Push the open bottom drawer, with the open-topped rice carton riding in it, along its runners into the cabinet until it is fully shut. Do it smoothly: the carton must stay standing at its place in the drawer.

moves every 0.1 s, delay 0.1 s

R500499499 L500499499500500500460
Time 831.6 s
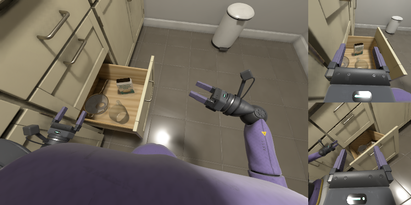C567 R534584303416507554552540575068e568582221 L424603289519507598598505480068e437569201

L504501502499500500460
L509503507498499500460
L516506512496499500460
L524508516494500501464
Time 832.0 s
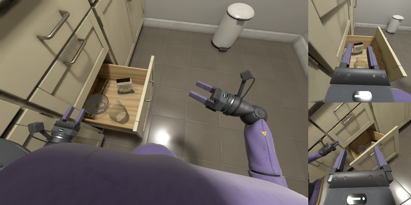C567 R534584303416507554552540575068e568582221 L428605293518511598598505481022e438570202

L529510520492500501500
L532511523491499500500
L535510523490499500500
L536509523490500501500
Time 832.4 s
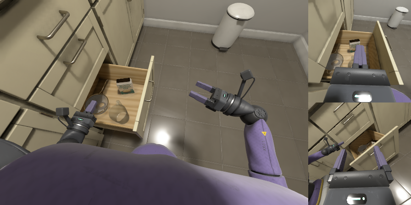C567 R534584303416507554552540575068e568582221 L442610303517523596598503482000e436574207

L535508522490500501500
L534506521490499501500
L533505519490499502500
L532505517489499504500e495511534
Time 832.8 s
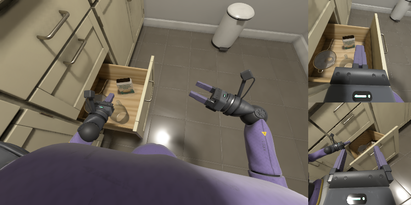C567 R534584303416507554552540575068e568582221 L457613313515538591599503483000e431578219

L531504514488500505500e500511535
L532504512488501507500e503511537
L532504509487502509500e510511537
L532504506487503510500
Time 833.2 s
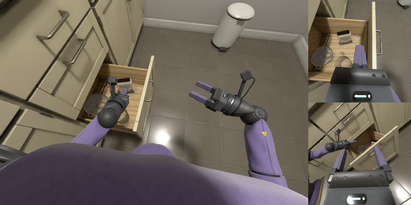C567 R534584303416507554552541575068e568582221 L471615319510555583598510482000e433583234

L532504502487503511500
L531504497488502512500
L528506492489501514500
L524509488490500515500
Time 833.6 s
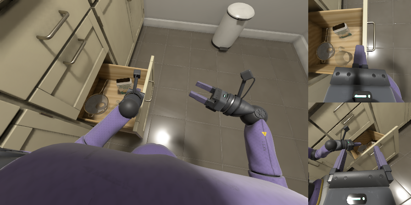C567 R534584303416507554552540575068e568582221 L485618318500570571594525476000e445587244

L520513485492498515500
L516518481494496515500
L512523477496496515500
L508529475498497515500
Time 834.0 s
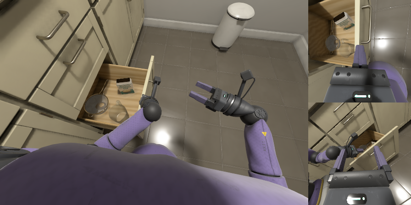C567 R534584303416507554552541575068e568582221 L492626310479575563586544476000e458589245

L503532475500498514500
L499532476501499512500
L497528480501500509500
L495522484500500506500
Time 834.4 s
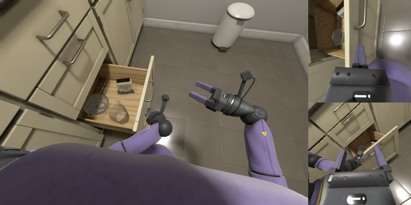C567 R534584303416507554552541575068e568582221 L492640300464568564577560479000e464589243

L495516489500500504500
L496510493500499503500
L498505496
L499502498
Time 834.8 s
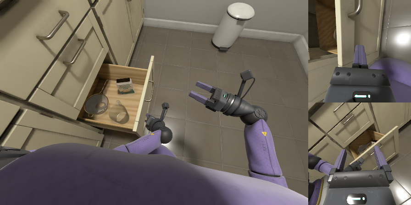C567 R534584303416507554552541575068e568582221 L491645297460566563574564480000e466589242

L499500499
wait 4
L499499499
hold
hold
L499499500
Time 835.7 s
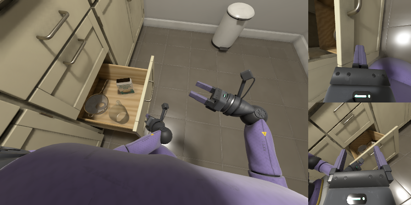C567 R534584303416507554552541575068e568582221 L491645296460566563574564479000e466589242

L496499501
L493499501
L490500501
L489500502
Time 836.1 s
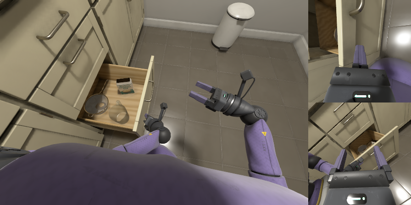C567 R534584303416507554552541575068e568582221 L488645297460566563574564479000e464589242

L487499503500500501500
L486499502500499501500
L483500502500498501500
L478500503500497503500
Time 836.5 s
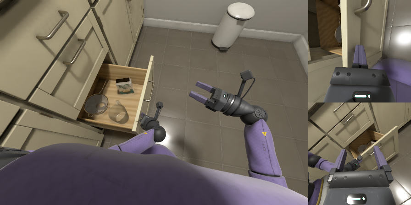C567 R534584303416507554552541575068e568582221 L483645298459566563574565480000e459589241

L473500504499496503500
L470500505499495503500
L465500506499495504500
L463500506499494504500
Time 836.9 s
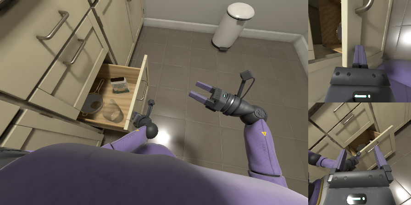C567 R534584303416507554552541575068e567582221 L471645301452565559572568483000e453589242

L460500507499494505500
L458500507499494505500
L456500508499494505500
L457500507499494505500
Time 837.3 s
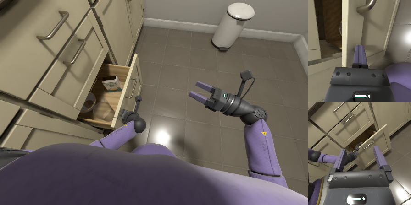C567 R534584303416507554552541575068e568582221 L453646304443563553568572488000e446587244

L458500507499493504500
L458500507499493504500
L459499507499494505500
L460499506499495505500
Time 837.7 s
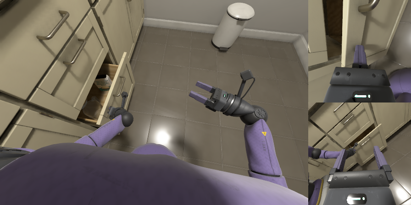C567 R534584303416507554552541575068e568582221 L435646307434560546564576493000e440586247

L463499506500495504500
L466499505500495503500
L470499505499495503500
L473500504499496503500
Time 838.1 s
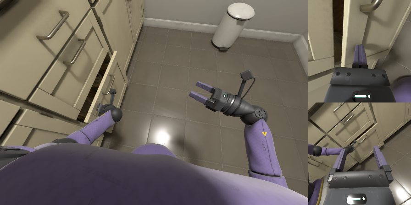C567 R534584303416507554552540575068e568582221 L421646310428557540561579497000e437584250

L478499503500497503500
L482499502500497502500
L485499502
L488499501500499501500
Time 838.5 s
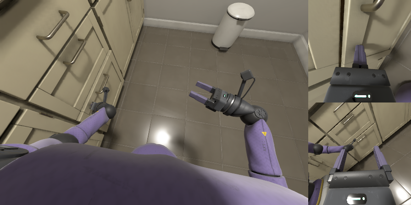C567 R534584303416507554552541575068e568582221 L412646311425555537559581499000e436583253

L491499501
L494499500
L493499500
L492499501
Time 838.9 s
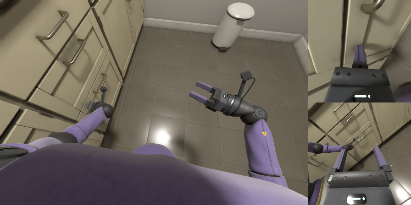C567 R534584303416507554552541575068e568582221 L411646311425555537559581499000e435582253

hold
hold
L501499499500501501500
L511498498500502500540e505504495
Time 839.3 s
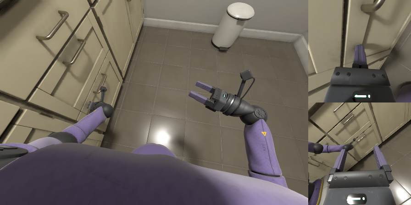C567 R533584303416507554552541575068e567582221 L410646311425555537558581499000e435582253

R500499499 L526497495501503498540
L537494493501504497540
R501500499 L543489493501505497540
L545485493501506497540
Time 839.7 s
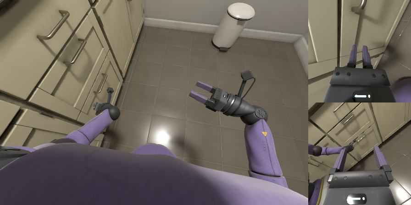C567 R534584303416507555552540575068e568582221 L426643309429557542561579496028e438584248

R500499499 L540483494501505497540
R500499499 L532483494501504497500
L522486496501503498500
L514490497
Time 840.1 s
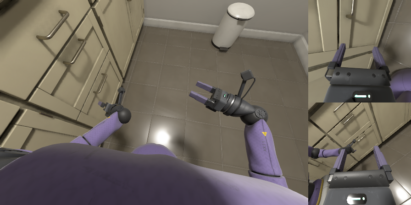C567 R534584303416507554552540575068e568582221 L440636307435559547564576493068e439585244

L508494498500501499500
hold
hold
hold
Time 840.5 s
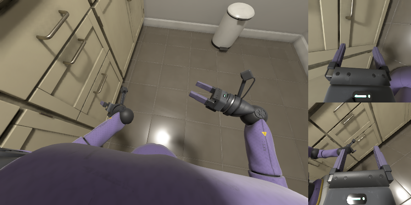C567 R534584303416507554552540575068e568582221 L442635306435560547565576493068e439585244

hold
hold
hold
hold
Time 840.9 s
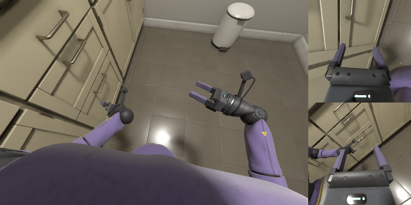C567 R534584303416507554552540575068e568582221 L442635306435560547565576493068e439585244

hold
hold
hold
hold
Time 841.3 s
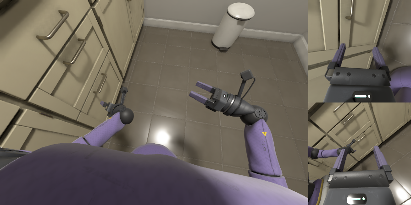C567 R534584303416507554552540575068e568582221 L442635306435560547565576493068e439585244

done
